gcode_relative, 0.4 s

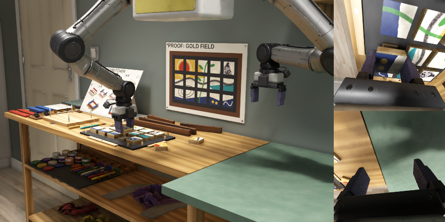R 290 -171 218, 0 0 -100, 0 -100 0, 94. L 52 367 59, 0 0 -100, 100 -1 0, 50. Base. Camera -960 -847 446, 71 68 -19, 69 -72 0

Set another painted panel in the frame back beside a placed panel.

T2 G91 G1 X-0.4 Y0.7 Z-4.6 A0.0 B0.0 C0.0 S39.6
